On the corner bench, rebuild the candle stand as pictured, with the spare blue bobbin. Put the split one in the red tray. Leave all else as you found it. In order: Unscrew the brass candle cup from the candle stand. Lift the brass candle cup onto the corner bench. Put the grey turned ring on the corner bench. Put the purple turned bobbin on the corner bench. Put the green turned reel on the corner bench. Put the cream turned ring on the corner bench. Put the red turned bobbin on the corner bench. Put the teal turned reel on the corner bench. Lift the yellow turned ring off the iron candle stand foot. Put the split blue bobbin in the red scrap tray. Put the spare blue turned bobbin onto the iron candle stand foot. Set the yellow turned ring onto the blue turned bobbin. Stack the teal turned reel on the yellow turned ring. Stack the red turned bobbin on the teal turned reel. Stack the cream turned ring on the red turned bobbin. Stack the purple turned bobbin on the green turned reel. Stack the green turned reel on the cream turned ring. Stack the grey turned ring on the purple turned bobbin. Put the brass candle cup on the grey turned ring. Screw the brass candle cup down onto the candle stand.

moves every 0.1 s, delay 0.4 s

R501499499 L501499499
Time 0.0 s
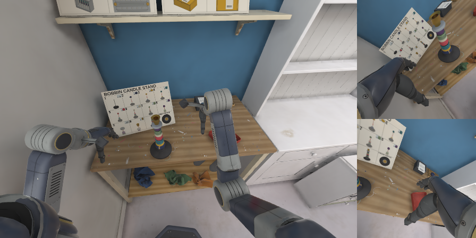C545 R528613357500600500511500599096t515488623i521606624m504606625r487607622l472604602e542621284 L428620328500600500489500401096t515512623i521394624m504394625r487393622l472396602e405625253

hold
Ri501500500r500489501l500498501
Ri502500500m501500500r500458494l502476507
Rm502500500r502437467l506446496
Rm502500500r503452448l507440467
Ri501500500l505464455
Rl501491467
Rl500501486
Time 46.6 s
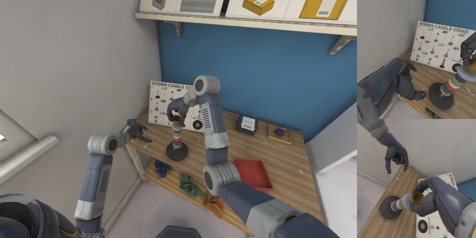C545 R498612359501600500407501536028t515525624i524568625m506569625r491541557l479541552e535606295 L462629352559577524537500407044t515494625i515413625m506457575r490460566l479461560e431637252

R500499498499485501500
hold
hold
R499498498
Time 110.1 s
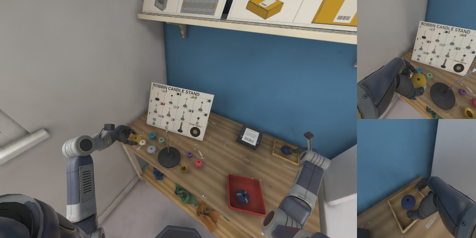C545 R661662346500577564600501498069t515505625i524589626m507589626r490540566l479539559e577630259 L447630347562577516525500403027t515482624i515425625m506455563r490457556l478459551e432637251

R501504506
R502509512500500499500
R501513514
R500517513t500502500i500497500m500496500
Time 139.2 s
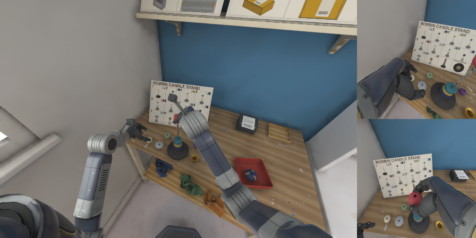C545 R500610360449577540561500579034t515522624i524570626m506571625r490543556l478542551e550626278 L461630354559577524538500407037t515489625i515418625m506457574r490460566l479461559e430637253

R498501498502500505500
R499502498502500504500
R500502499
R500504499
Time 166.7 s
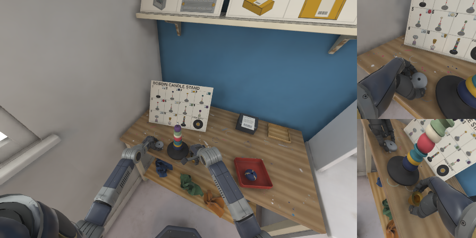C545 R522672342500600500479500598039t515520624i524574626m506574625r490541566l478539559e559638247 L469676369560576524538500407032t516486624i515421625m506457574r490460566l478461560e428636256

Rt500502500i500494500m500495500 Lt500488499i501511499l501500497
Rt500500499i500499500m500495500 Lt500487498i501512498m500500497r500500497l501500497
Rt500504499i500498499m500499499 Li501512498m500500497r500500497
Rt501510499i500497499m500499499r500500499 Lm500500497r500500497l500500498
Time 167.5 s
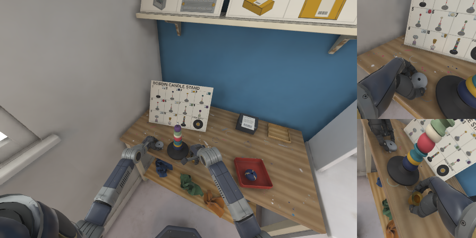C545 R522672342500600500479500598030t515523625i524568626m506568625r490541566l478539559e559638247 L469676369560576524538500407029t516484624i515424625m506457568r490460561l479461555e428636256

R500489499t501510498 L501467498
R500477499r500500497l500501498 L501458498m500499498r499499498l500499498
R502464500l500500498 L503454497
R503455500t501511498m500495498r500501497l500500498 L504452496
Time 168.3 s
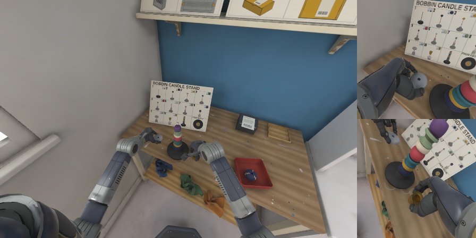C545 R523658342500600500479500598029t515524624i524568625m507568625r490541558l479540553e560637252 L470653368560576525538500407029t515484624i515424625m506456563r490458556l478459551e425635258

R510471501500482501500e515490520 L512451489e485485528
R511471501500483500500e517488522 L512452489t502488499m500499500r500498500l500499500
R511471500500483500500 L515455491
R510471500500482500500 L521460492
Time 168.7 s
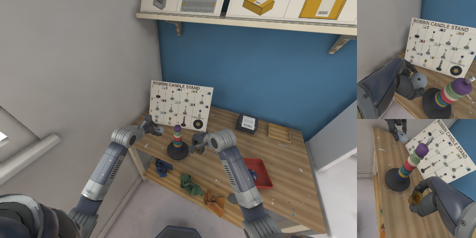C545 R526644343500600500459500591028t515524624i524568626m507568625r490542556l478541551e564634260 L474631364559576525538501407029t515484624i515424625m506456563r490458556l478459551e421631266

R510471501500483500500 L528473495
R511472501500484500500 L533487498
R509477500499487500500 L534496500e512490523
R506484500499491500500 L531501501
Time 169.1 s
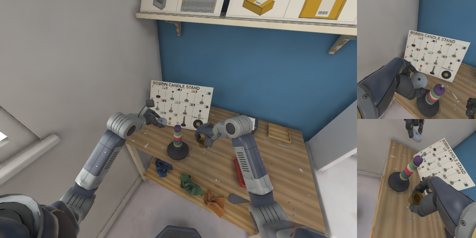C545 R530632343500600500436500577028t515524624i524568626m507568625r490542556l478542551e571628269 L481611360560576525538500407030t516484624i515424625m506455563r490457556l478458551e417623281

R502492499 L521507500
L511511499
L504508498
hold
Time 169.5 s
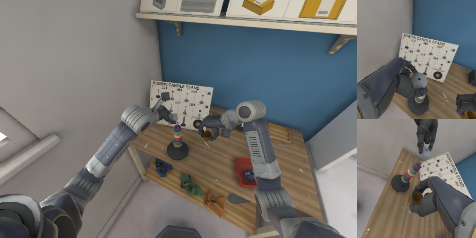C545 R534622344500600500422500562028t515524624i524568626m507568625r490542556l478542551e575622277 L495609360559577525538500407030t516484624i515424625m506455563r490456556l478458551e422619291

hold
hold
hold
hold
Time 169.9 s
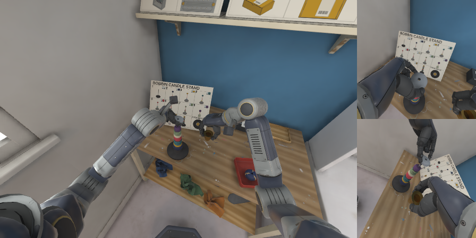C545 R534621343500600500421501562028t515524624i524568626m507568625r490542556l478542551e575622277 L498612360560576525538500407030t516484624i515424625m506455563r490456556l478458551e424620290

L499500499
R499499499
hold
L499499499
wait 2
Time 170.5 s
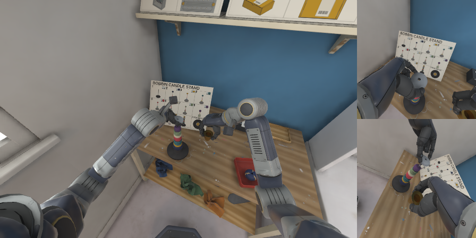C545 R534621343500600499422501562028t515524624i524568626m507568625r490542556l478542551e575622277 L498612360560576525538500407030t516484624i515424625m506455563r490456556l478458551e423621289

R498497500501496500500 L500500498
R496495501501493500500 L500501498
R493492502500489501500 L500504498
R491490503500486501500 L500508498
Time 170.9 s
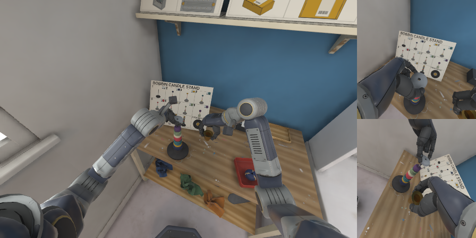C545 R534622344500600499422501562028t515524624i524568626m507568625r490542556l478542551e575622277 L498612360560576525538500407030t516484624i515424625m506455563r490456556l478458551e423621289

R490490503500484500500 L500511499
R490490503500483500500 L500512499
R490489503500483500500 L499513499
R490489503500484500500 L500512499t501490499i501509499e498503494
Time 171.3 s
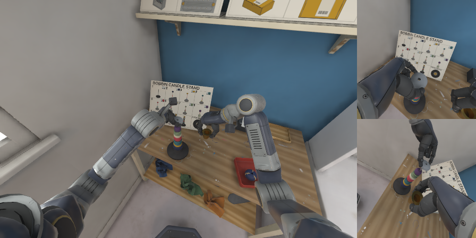C545 R531619345500600500413500549028t515524624i524568626m507568625r490542556l478542551e575618281 L498614360560576525538500407030t516484624i515424625m506455563r490456556l478458551e423622288

R490490503500484500500 L500507499t500497500i500503500e498500498
R490490503501484500500 Lt500501500i500499500
R490490503501483500500 Lt500502500i500498500
R491490503500483501500 L499499498t500503500i500497500
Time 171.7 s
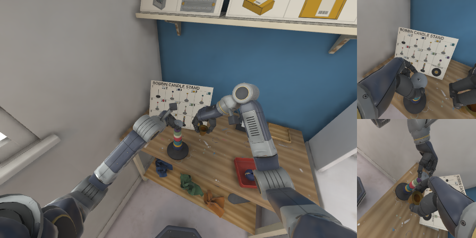C545 R527615347500600500403500525028t515524624i524568626m507568625r490542556l478542551e574611289 L498620360560576524538500407030t516484624i515424625m506455563r490456556l478458551e423624284

R490490503500484501500e497477516 L491497495t500504500i500496500
R490490504500484500500e501473515 L482496491t500505500i500494500m500501505r500502503l501502502
R490491503500483500500e499472515 L471495487m500500506r500501503l500501503
R490492503501484500500e496474514 L463496485t500503500i500497500m500500506r500501505l500501504
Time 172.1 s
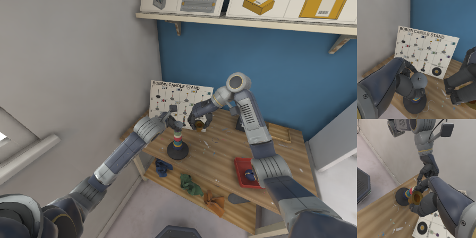C545 R523611349500600500400500499028t515524624i524568626m507568625r490542556l478542551e572604295 L498620360560576525538500407034t516487625i515421626m506455563r490456556l478458551e423625283

R489492504501485500500e489476514 L458503488t500502500i500497500m500500505r500501503l500501503
R485492506500486500500e481477513 L456512491i500498500m500501505r500500502l501502504
R478494509500492500500e477479512 L456519495r500500502
R471495512e474479511 L458522498l501501503
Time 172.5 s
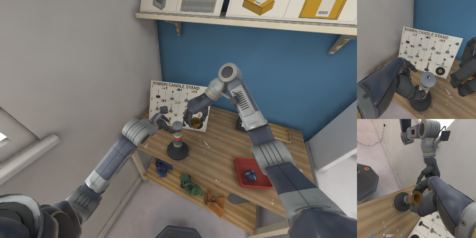C545 R518607351500600500403500474028t515524624i524568626m507568625r490542556l478542551e571593301 L486619355560576525538501407041t516492625i515415626m506455569r490458560l478459554e419628274

R468497514 L467519498499500501500r500500502
R471500513 L478513498r500500502
R481507508t500511498i499492498m499494498r499501500 L489506499
R490511503 Lr500501501
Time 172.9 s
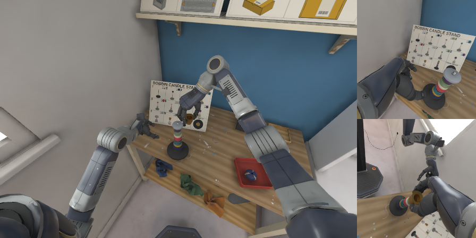C545 R509605356500600500408500462028t515524624i524568626m507568625r490542556l478542551e562583307 L467627354560576525538500407043t516493625i515413626m506456574r490458563l479461558e420633256

R497507500 Lr500501501
hold
Lr500501501
R501499498
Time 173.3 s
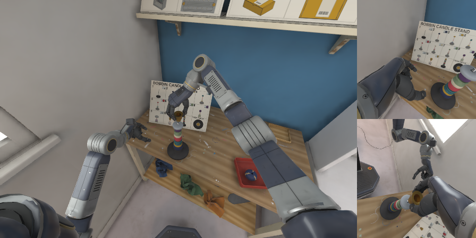C545 R499608360500600500408500462028t515524625i524567626m506567625r490543556l478542551e554579308 L461630353559577524537500407043t516493625i515413626m506456574r490459565l479462559e422634252

hold
hold
R502499498500499500500
hold
L501500499
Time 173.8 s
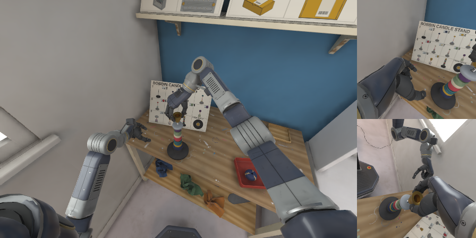C545 R499608360500600500407500462028t515523625i524567626m506567625r490543556l478542551e554579308 L461630353559577524538500407043t516493625i515413626m506456574r490460566l479462559e422634252

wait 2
L501499498
R501500498t501515497i499492498
R501503498
R501505498m500494498
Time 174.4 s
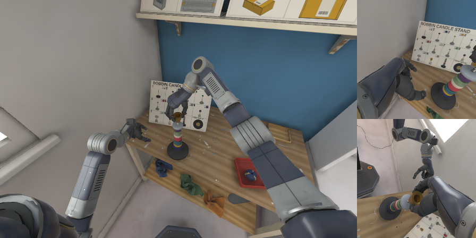C545 R499608360500600500408500461028t515523625i524567626m506567625r490543556l478542551e554579308 L461630353559577524538500407043t516493625i515413626m506456574r490460566l479462559e422634252

R501506498
R501506498
R501505499
R501504499500510500500
R500502499500527500500
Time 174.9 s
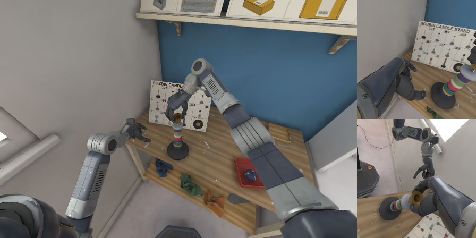C545 R499610360500600500408500461028t515524625i524567626m506567625r490543556l478542551e554581308 L461630353559577524538500407043t516493625i515413626m506456574r490460566l479462559e422634252

R501501499500540500500
R501501499500547500500e527533484
R500501499500551500500
R500501499500552500500
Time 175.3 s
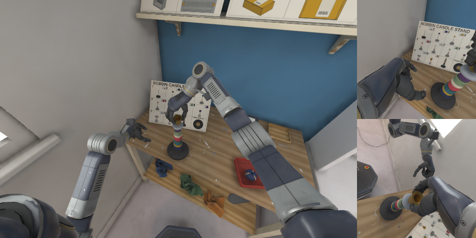C545 R499612360500600500402500479028t515524625i524567626m506567625r490543556l478542551e558587306 L461630354559577524538500407043t516493625i515413626m506456574r490460566l479462559e422634253

R501500499500551501500
R501501499501551501500t503515497i498491498
R500501499500552500500
R500500499500552500500
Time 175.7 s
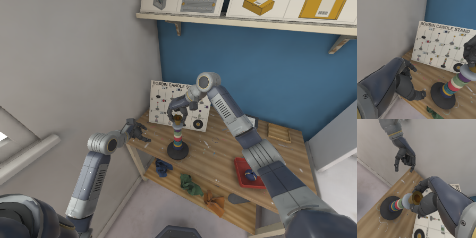C545 R499612360501600500413501550028t514524625i524567626m506567625r490543556l478542551e567599300 L461630354559577524538500407043t516493625i515413626m506456574r490460566l479462559e422634253

R500501499500551499500e475493508
R500501499500551499500
R500500499500552499500
R500500499500552500500
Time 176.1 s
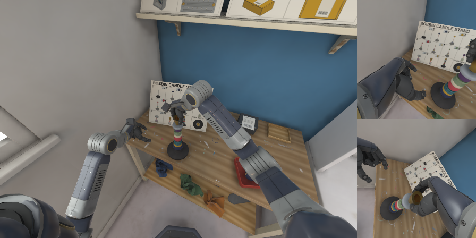C545 R499612360499600500474500596028t515524625i523567626m506567625r490543556l478542551e562603299 L461630354559577524538500407043t516493625i515413626m506456574r490460566l479462559e422634253

R500500499500547500500
R500500498500528499500
hold
hold
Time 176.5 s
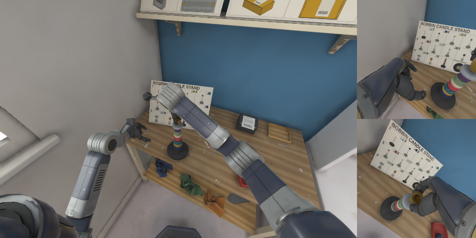C545 R499612361499600500549500587028t514524625i523567626m506567625r490543556l478542551e547597302 L461630354559577524538500407043t516493625i515413626m506456574r490460566l479462559e422634253

Rt503514496
Rt501507499i500496499m500497499
R500501499500499500500t499500500i500501500m500501500
R500500499500497500500t500498500i500501500m500502500
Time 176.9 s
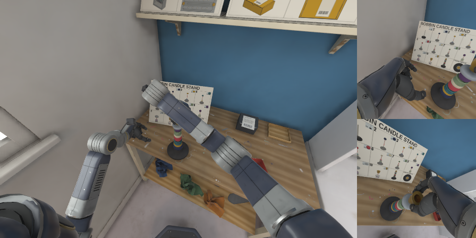C545 R499612360500600501569500573028t514524625i523567626m506567625r490543556l478542551e541595303 L461630354559577524538500407043t516493625i515413626m506456574r490460566l479462559e422634253

R501500499500492500500t500497500i499503500m500503500e509501501
R501500499500476500500t500496500i500503500m500503500
R501500499500459500500t500496500i500506500m500505500r500499502l500499502
R502499499500452500500t501498500i500504500m500503500r500499504l500499503
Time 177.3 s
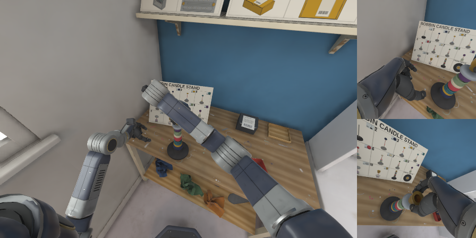C545 R499612360500600500567500574031t514523625i524569626m506569626r490543556l478542551e541595303 L461630354559577524538500407043t516493625i515413626m506456574r490460566l479462559e422634253

R502499499500451500500t501500500r501497505l501497504e538511493
R501499499500450501500i500500499m501500500r500499506l501499505
R501499498500450501500
R501498499500451501500r500501503l500500503
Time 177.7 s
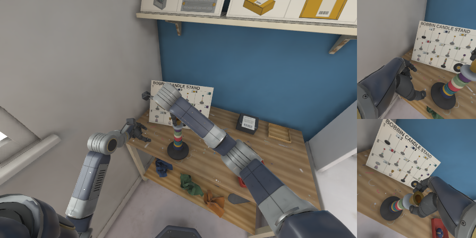C545 R499613360501600500521500598040t514519625i523574626m506574626r490542558l478541553e553600301 L461630354559577524538500407043t516493625i515413626m506456574r490460566l479462559e422634253

R501498499500451501500r500500502
R501499500500451501500l500500502
R501499500500451500500r500499501
R501498499500450500500
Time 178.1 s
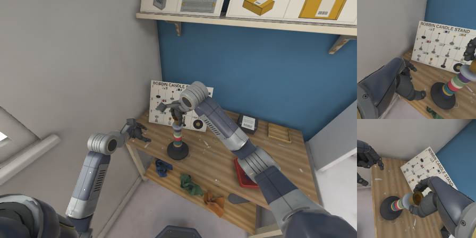C545 R499613360501600500448500586040t515519625i523574625m507574626r490541564l478539558e565603298 L461630354559577524538500407043t516493625i515413626m506456574r490460566l479462559e422634253

R500498499500450501500t500502500i500497501m500498500r500500501
R500499499500452501500t501506499i500499500m500497499r500501500
R500499498500455501500t500504500i500498500m500496500r500500501
R500498498500469501500t500501500i500498500m500499500
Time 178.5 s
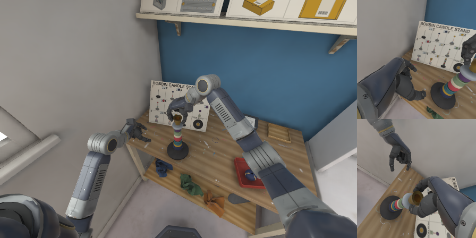C545 R499613360501600500404501527040t515519625i523574625m507574626r490540566l478539560e565596302 L461630354559577524538500407043t516493625i515413626m506456574r490460566l479462559e422634252

R500498498500487500500t500505499i500496500m500498500r500500499l501500499
R501500499501496499500t501511498i500494499m500497499r500500497l501500497
R501500499501500500500t501515496i500494498m499495498
R501499499500516500500r500500497l501500497
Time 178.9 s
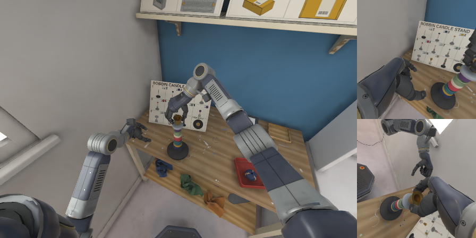C545 R499612360499600500406499465035t515522625i523572625m507571625r490540566l478539560e555583307 L461630353559577524538500407043t516493625i515413626m506456574r490460566l479462559e422634252

R500499499500533500500t501514497i499493499m500495499r500500497e528527490
R500499498500543500500r500500497l500500498
R500499498500548500500r500500497l500500498
R500500499500551500500r500500497l500500498
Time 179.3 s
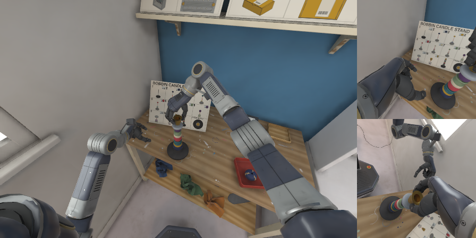C545 R499612360500600500404500471029t515525624i524569625m506568624r490540563l479539557e556585307 L461630353559577524538500407043t516493625i515413626m506456574r490460566l479462559e422634252

R500500499500551500500r500501497l500501498
R500500499500551500500
R500500499500551500500
R500500499500551500500t503514497r500501499l500501499
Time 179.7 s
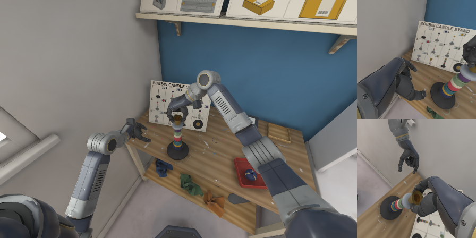C545 R499612360500600500408500540028t514525624i524568625m506568625r490540559l479540554e567598300 L461630353559577524538500407043t516493625i515413626m506456574r490460566l479462559e422634253

R500500499500552500500e479496506
R500499499500552499500
R500499500500551499500r499501499l500501499
R500500500500552499500
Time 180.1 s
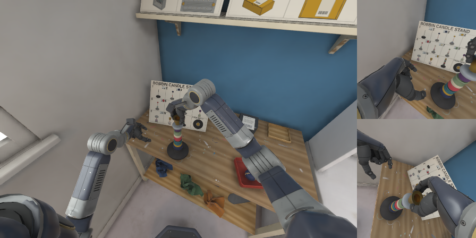C545 R499612360499600500462500593028t514525624i524568625m506568625r490541557l478541552e565602298 L461630354559577524538500407043t516493625i515413626m506456574r490460566l479462559e422634253

R500499500499552499500
R500499499499540499500t502507498i499497499m500498499e465482505
R500499499500519499500t501500500i500501500m501500500
R501499499500503499500t501498500i500501500m500501500r501500500
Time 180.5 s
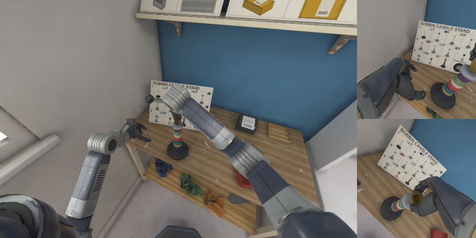C545 R499612360499600501538500592028t514524624i524568625m506568625r490542556l478542551e551598302 L461630354559577524538500407043t516493625i515413626m506456574r490460566l479462559e422634253

R501499499500496499500t501497500i500503500m500502500
R501500499499485499500t501497500i500504500m500504500 L501499499
R501500499499467499500
R502500499500455500500i500502500m500502500r500499501l500499501
